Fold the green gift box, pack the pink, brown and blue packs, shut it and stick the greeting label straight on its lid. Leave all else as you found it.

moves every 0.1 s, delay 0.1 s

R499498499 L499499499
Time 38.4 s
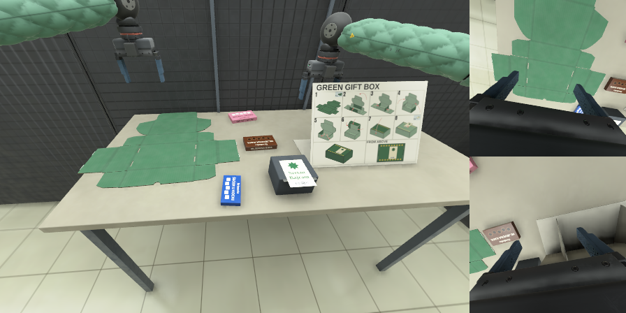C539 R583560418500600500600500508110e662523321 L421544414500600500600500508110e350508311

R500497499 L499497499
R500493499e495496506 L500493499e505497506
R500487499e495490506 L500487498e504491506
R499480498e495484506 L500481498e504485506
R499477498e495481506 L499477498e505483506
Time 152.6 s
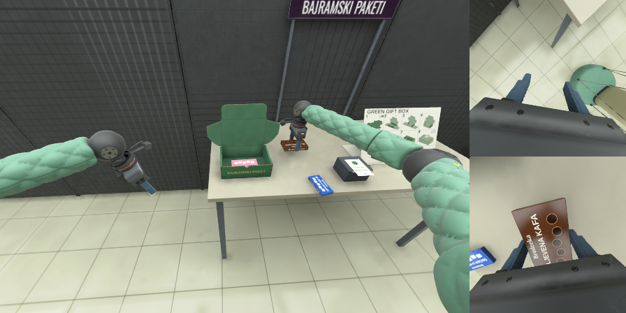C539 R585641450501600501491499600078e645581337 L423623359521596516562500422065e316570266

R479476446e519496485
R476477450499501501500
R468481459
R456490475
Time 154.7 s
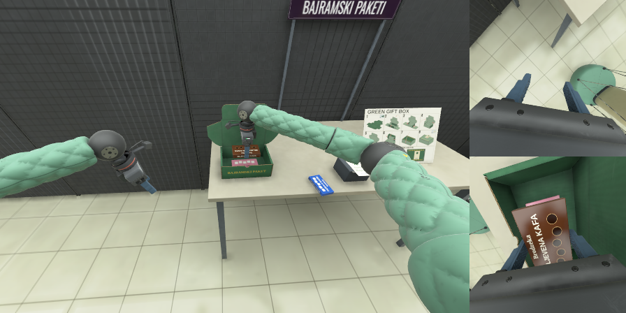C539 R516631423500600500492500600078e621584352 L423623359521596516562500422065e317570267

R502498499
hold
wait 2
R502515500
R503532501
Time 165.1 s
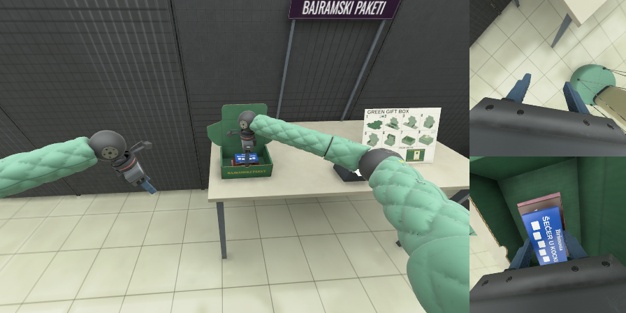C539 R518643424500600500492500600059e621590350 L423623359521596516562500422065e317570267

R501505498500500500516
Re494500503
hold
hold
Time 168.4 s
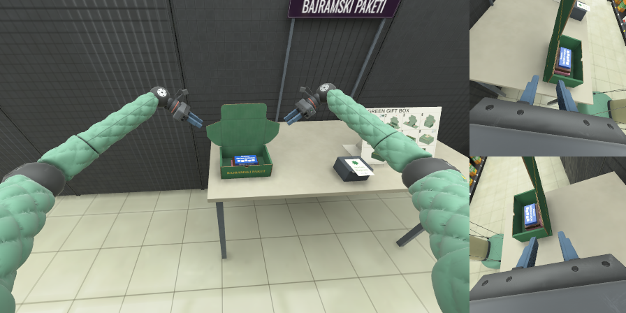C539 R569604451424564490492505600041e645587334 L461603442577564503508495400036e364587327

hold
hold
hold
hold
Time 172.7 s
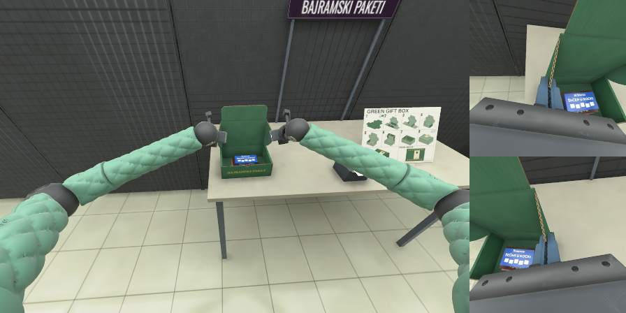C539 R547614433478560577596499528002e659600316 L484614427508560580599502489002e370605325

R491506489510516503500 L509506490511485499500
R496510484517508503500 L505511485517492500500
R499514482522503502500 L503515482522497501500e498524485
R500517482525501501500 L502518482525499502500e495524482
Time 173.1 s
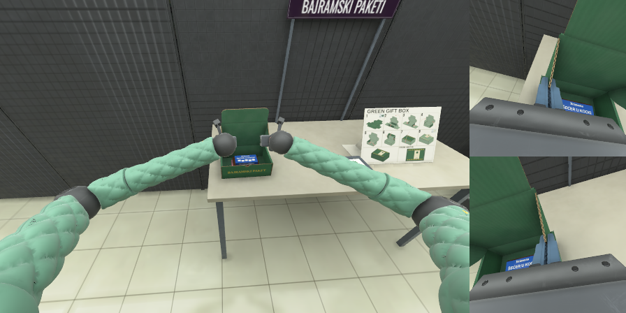C539 R543616428496547588600502504002e652611316 L487616424488547588599499513002e380612326

R500519484526500501500 L501521484526500502500e496525481
R500520486525500501500 L500522485525501502500e498525482
R499513491516500501500 L500514491515500501500
L500506495506500501500
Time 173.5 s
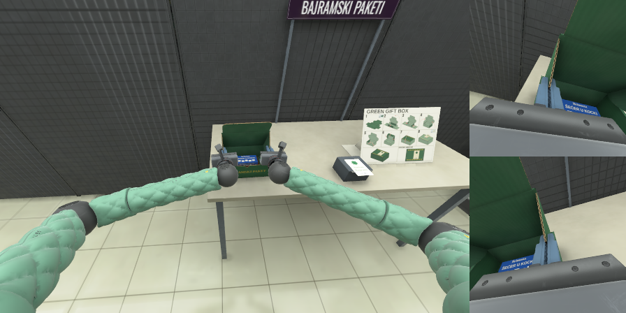C539 R544624423496512599600503504002e654625303 L488624418487512598599497513002e377622320

hold
L499500499
L499500499500500500520
hold
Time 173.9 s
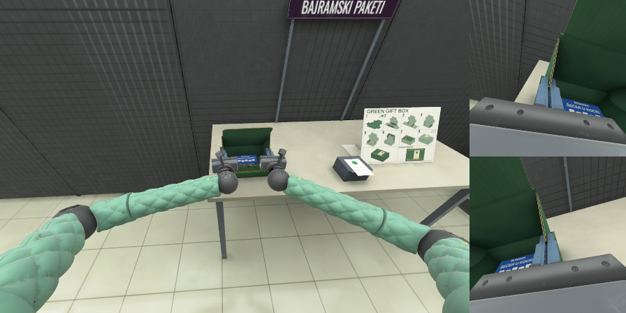C539 R544626422496506600600504504002e653627301 L488625417487507599599497513002e377623318

hold
hold
L500498495
L501496477499501500500
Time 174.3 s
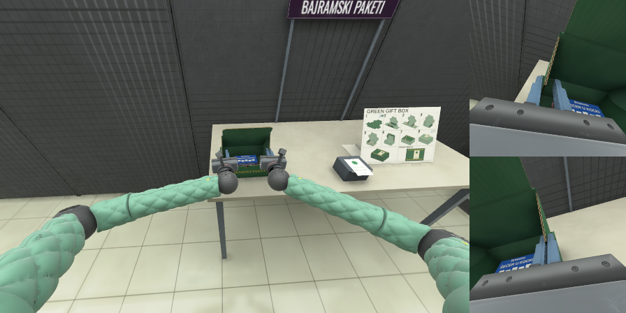C539 R544625422496507600600504504002e653627301 L488625417487507599599497513022e377623318

L502494460498503501503e490502491
L496490464495509502500e476489490
L490486477492515504506e462474490
L484483490489519506500e454462489
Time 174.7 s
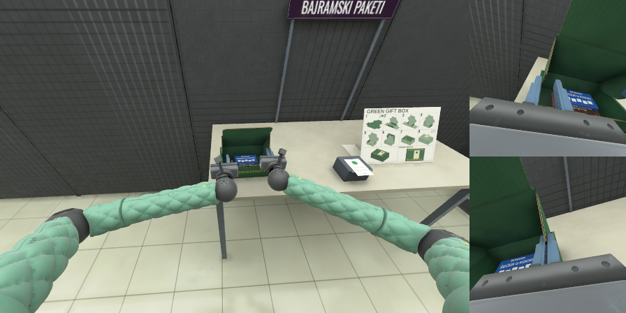C539 R544626422496507600600504504002e653627301 L489624405493510599600499507025e372623315

L482482495488522507503e451451489
L482481496488523506500e453446488
L482480497487523506506e455441488
L485479500486523507500e463437492
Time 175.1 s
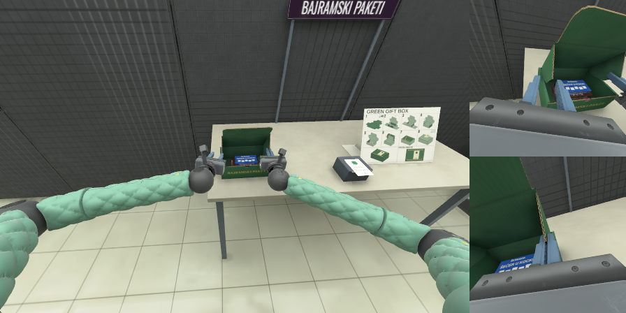C539 R544626422496507600600504504002e654627302 L483617402520527594597507478031e353604310

L489479505487523507507
L493478510488522506500e482445500
L496479513488520505508e492454505
L498479514489519505500
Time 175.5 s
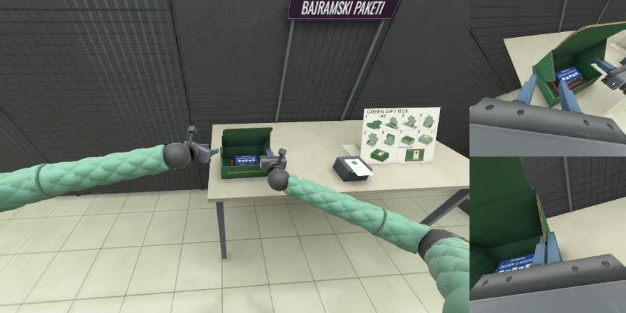C539 R544626422496507600600503504002e654627302 L478609404544546577584509446044e340580307

L499480513490517505500
L498481512490516505507
L498481511490516505500e511466515
L499481512490517505500e512485515
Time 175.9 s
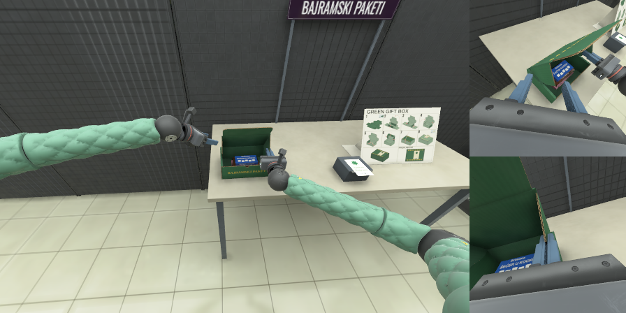C539 R544626422496507600600503504002e654627301 L477602410558560556567504426059e340559311

L501481512490518505507e517496519
L505480514488520506500
L513479515488522506506
L529485515488522506500
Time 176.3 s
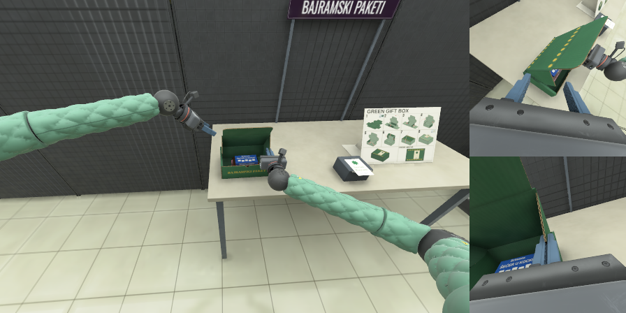C539 R544626422496507600600503504002e654627301 L478594416564571530546496411066e346553318

L543488516488521505505e563500551
L553490516489520505500e572497552
L554494515491516505500e574499547
L554501510495510504500e565502536
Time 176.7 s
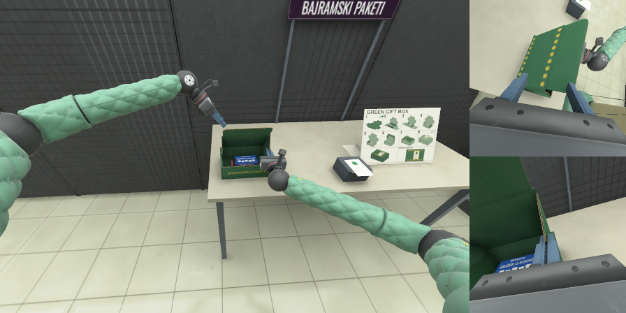C539 R544626422496507600600503504002e654627301 L490590423563578500520484403077e369552336

L549506504498504502500e552505526
L528513495e526510512
L508518489500500500500e506514502
L498518486e497514498
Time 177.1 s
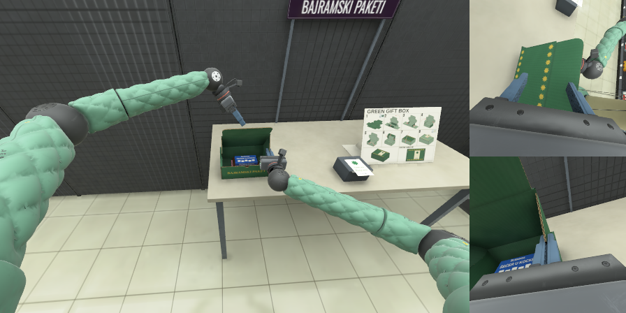C539 R544626421495507600600504504002e653627301 L512592425558580486509477403077e386553346

Re498499503 L499519485e498513499
L500520486
L500522487502500500491
L500523489505500500500
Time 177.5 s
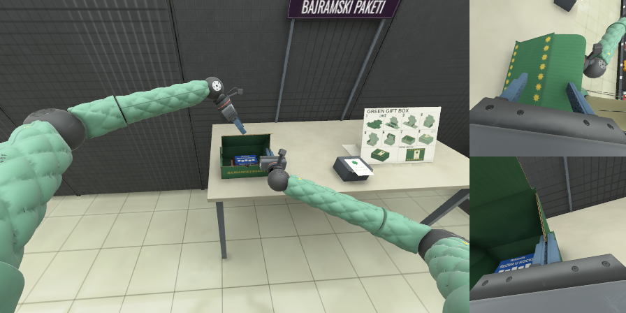C539 R544626421496506600600504504002e654626301 L512598421559580486509477403078e384556345

L500521493509500501486
L499519500514500502500e495504497
L498520505520500502485e494501497
L498517509524500502500
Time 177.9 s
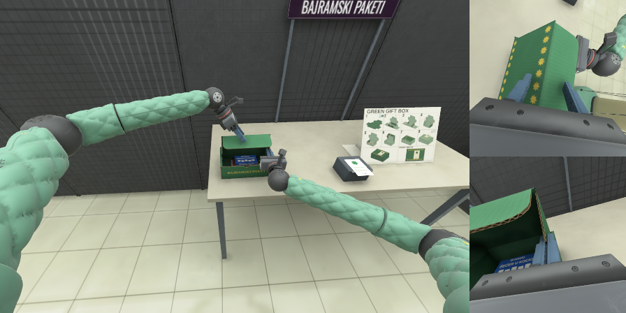C539 R544626421495507600600503504002e654627301 L513608418558581495509488401063e381558343

L498515509521500502500
L498510506512500501500
hold
hold
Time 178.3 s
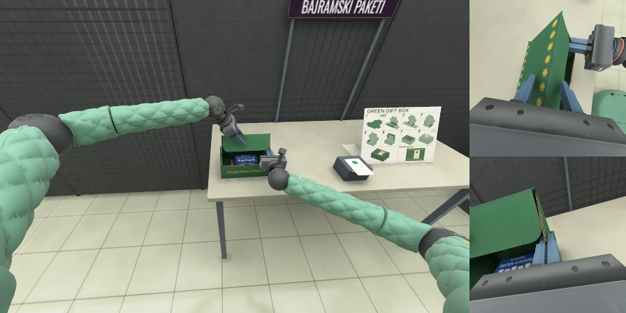C539 R544625422496508600600503504002e654626302 L513612422557581517508515401049e377557342

L499501500501500501500
hold
hold
R499497499501500500520
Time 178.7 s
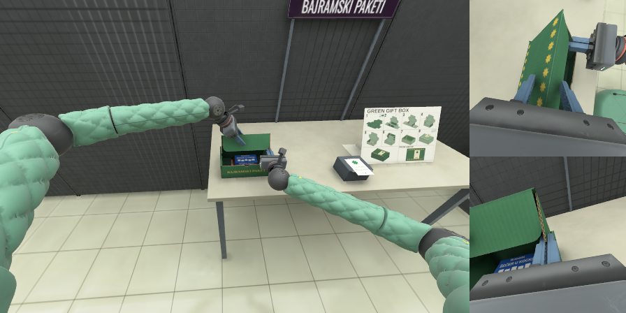C539 R544625422496508600600503504002e654626302 L513613422556581517508515402049e377557341

hold
hold
hold
R499499494
R500498477
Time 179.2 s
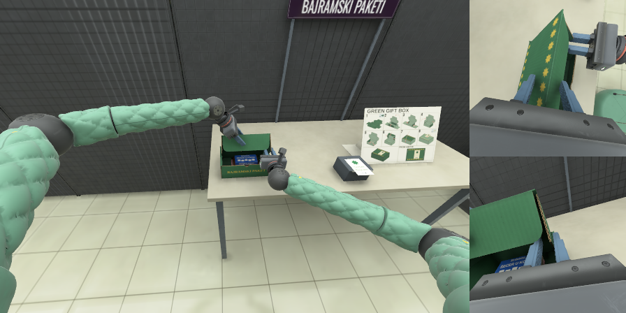C539 R544625422496507600600503504022e654626302 L513613422556581517508516402049e377557342

R501496462e511498485
R501495454e513496483
R507491463501499497500 L499502497503499500500
R523481488504496488500 L499509493511499501500
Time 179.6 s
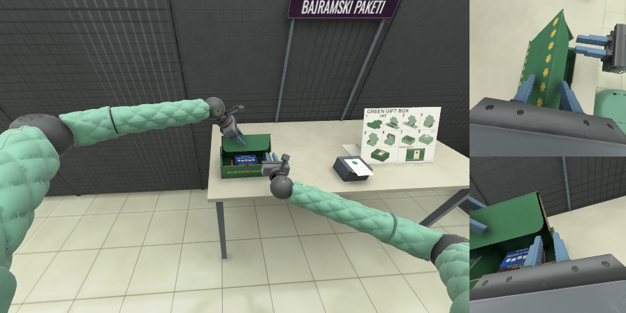C539 R545624409496507600600503504022e659626296 L513613422556581517508516402049e377557342

R540468512507493480500 L499516488517500501500
R549464522508491477500e540442488 L499518486520500502500
R550467522507490476500e538441484 L499519487519500502500
R551470521507488475500e535442480 L499518489518500502500
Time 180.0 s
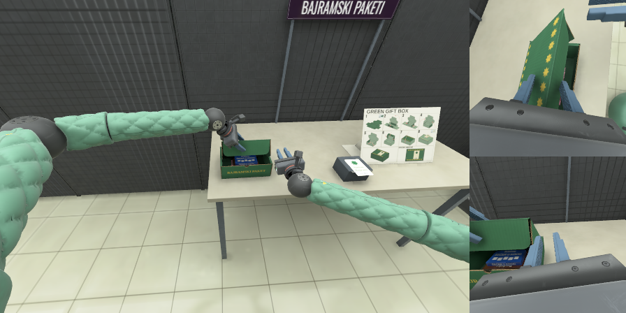C539 R556616409489502599598484511022e673609290 L513618419555577531508532406050e373558339

R550475518506487475500 L499518489516500501504
R550479515505486475500 L500517489512500500500
R550483512505485475500 L500515488505500500522
R550489509505485476500 L500511487494500500500e505500503
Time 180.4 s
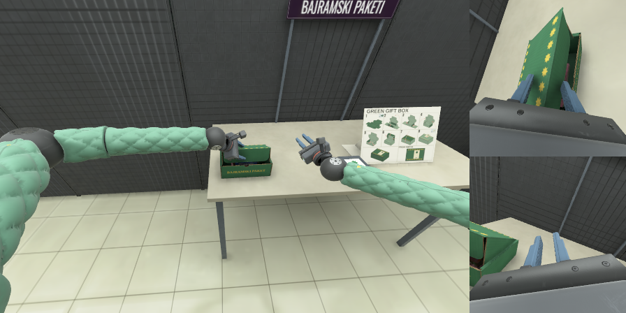C539 R580604418469500595579444525022e687585279 L513626414553568551507556418055e369566337

R548493506505486479500 L500507487487500499509e508489506
R531497501502490487500 L500503490488500499500e506490505
R513500498500495494500e501500497 L499502494494500499500e505498503
R505498498501498496500e499502501 L498502497496500500500e505500504
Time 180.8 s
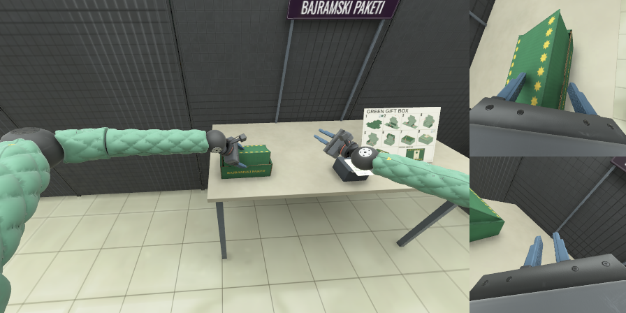C539 R598602421453505588555424534022e692575268 L513630410554573543508546412083e369564337

R504498498501498497500e498507501 L498501497497500500500e506499504
R505499498501498498500e498511500 L499501497497500500500
R506499499501498498500e498514499 L500501497497500500500
R504498499501498497500e496522499 L500501497497500500500
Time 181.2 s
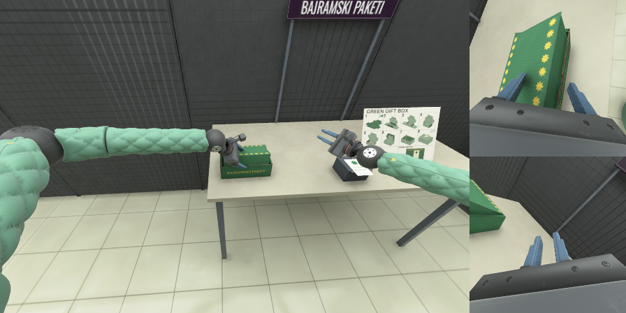C539 R601602421450507586550421535022e693574266 L513631410554574539508542410083e370563337

R502498499501497497500e494530498 L500501497497500499500
R505499498501498497500 L499501497497500499500
R508499498501499497500 L499501497497500500500
R506498498501498497500e489546494 L499501497497500500500
